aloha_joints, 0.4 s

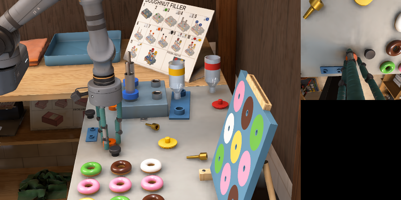R joints 56 -57 44 129 -1 7 -46, 433 -123 16, 0 0 -100, 71 -71 0, 39. Torso joints 802. Camera 553 -1496 764, 1 91 -41, 100 -3 -4
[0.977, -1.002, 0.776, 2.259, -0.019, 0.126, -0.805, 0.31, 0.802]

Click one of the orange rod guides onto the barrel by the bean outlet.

[0.970, -0.997, 0.726, 2.275, -0.032, 0.165, -0.809, 0.23, 0.802]
